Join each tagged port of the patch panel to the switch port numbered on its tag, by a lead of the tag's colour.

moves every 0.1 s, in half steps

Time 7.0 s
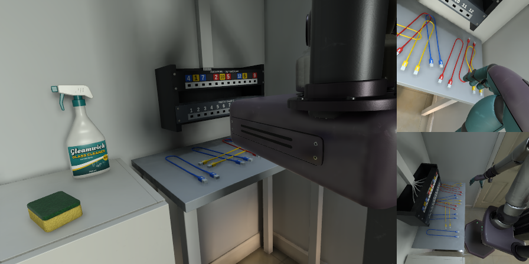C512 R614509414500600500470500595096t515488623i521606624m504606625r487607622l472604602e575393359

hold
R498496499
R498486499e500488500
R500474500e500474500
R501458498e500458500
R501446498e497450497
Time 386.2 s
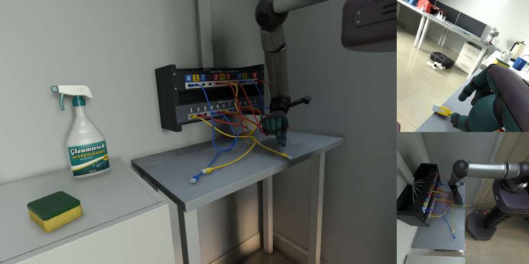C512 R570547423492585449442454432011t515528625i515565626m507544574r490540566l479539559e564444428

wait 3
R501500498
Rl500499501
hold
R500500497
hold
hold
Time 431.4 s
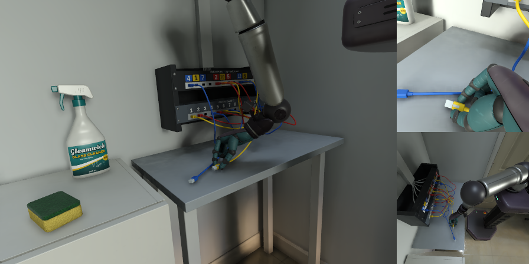C512 R515556407455584469434492575004t517533625i515561626m506543574r490541566l479539559e530436389

Rt499510496i502490496m500500498r500500498l500500498
Rt499517493i503484493m500500497r500500497
R503500500t499519493i503482493l501500497
R503494500m500500497r500500497
R506488500m500500497r500500497l501501498
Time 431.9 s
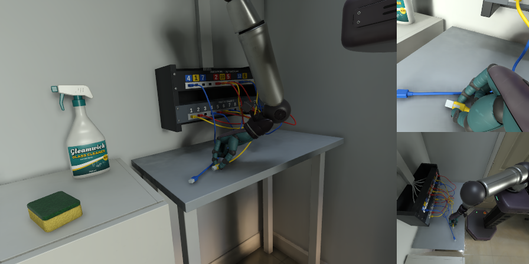C512 R515556407455584469434492575001t517535624i516559625m506544571r490541562l479539556e530436388

R506480502t500517494m500500497l501501498
R506476502t501512496i502489496m500500497r500500497l500500498
R507478501t500505499i501496499m500500497l500500498
R507478501t500503499i501497499m500500497r500501497l500500498
R504484501i500497499m500500497r500501497l500501498
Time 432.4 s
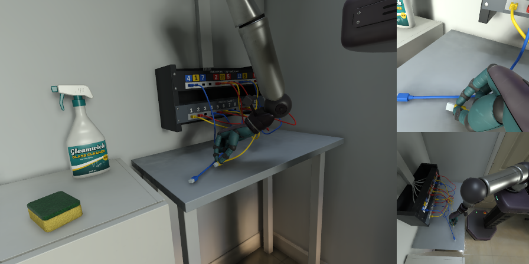C512 R516552408455584469434492575000t516540623i517553623m506544566r490541558l479540553e530433389

R504490501t500504499i500496499m500500497l500501498
Rt500504499i500497499r500501498
Rt499499502i499502502m500500509r500499509l500498508
Rt499500502
Ri500500502
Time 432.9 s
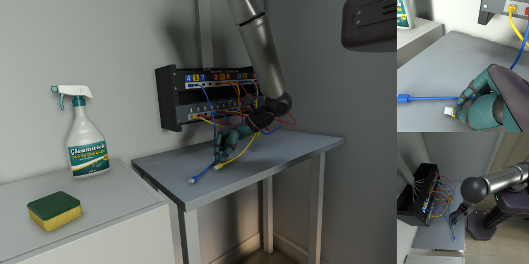C512 R516552408455584469434492575000t515540624i516555625m506543573r490540565l478539559e531432389

R504498501t500489500i499511500l501500502
R512494508
R521490513
R525488517e505500510
R525488517
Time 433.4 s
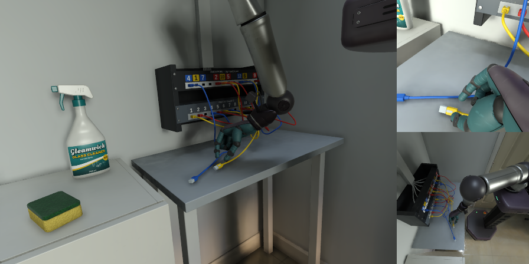C512 R518550410455584469434492575010t515529624i515565625m506544574r490540566l479539560e531431390

hold
hold
hold
hold
R492506491503494503500t500499500
R480514483502488504500
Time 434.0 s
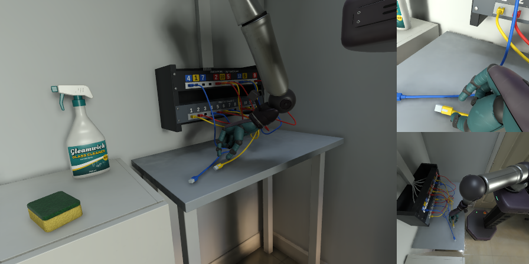C512 R520550411455584469434492574011t515529624i515565625m506544574r490540566l479539560e531432391

R476524479502488504500
R480530483502490504500
R489528488
R497524495
R500516497
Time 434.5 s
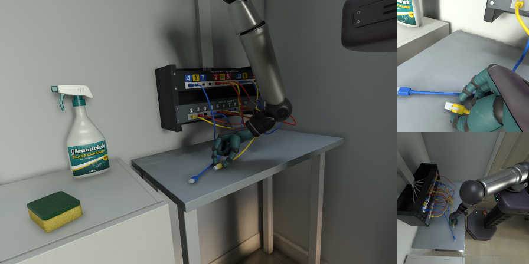C512 R516555407455583467429489570011t515528624i515565625m506544574r490540566l479539560e531437390

hold
hold
hold
R501504498
R501506498t499503500i500496500
hold
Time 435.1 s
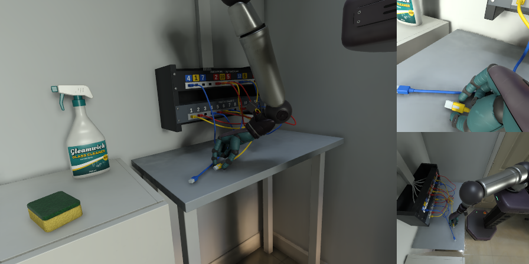C512 R516556407455583467429489570009t517530624i515564625m506544574r490540566l479539560e531438390

hold
Rt498503500i500496500
Ri500496500
Ri500496500
Rt497501500
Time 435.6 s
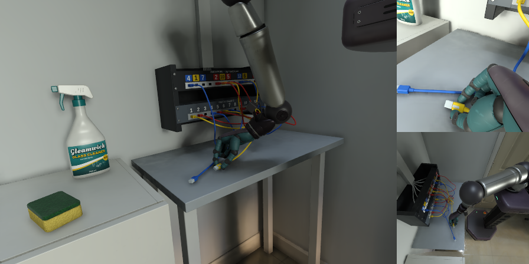C512 R516557407455583467429490570005t518532624i515560626m506544574r490540566l479539560e531438390

Rt498508498i502491497m500500498r500500498l500501498
Rt499515495i503484494m500500497r500500497l500500497
Rt499518494i503482493m500500497
Rt499515495i502485494m500500497r500500497l501500497
R504496498t498511497i502488496m500500497r500500497
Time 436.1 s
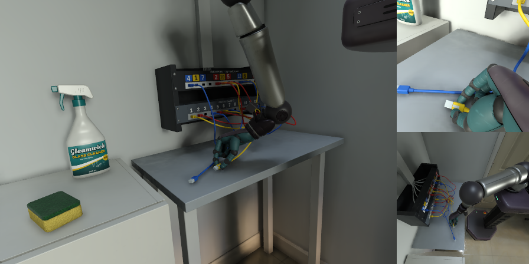C512 R516557407455583467429489570002t518534624i516558625m507544570r490540562l479539556e531438390

R506490500m500500497l501501498
R507482501m500500497r500500497l500500498e495486490
R507476501t500512497i502488496m500500497l500501498e497482492
R507478501t500504499i500497499r500501498
R506478502t501506498i500496499l500501499
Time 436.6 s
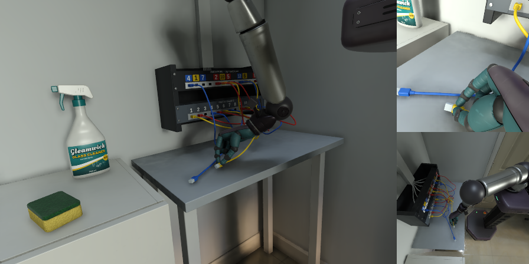C512 R516553408455583467429489570000t516539623i517552623m507544566r491541559l479540553e531436389

Rt500504499m500500498r499501499l500501499
R504490501t500503499i501496499m500501498r499501498l500501499
Rt499498502i500501502m500499509r500499508l500498507
Rt499500502r500499508
Ri500499501
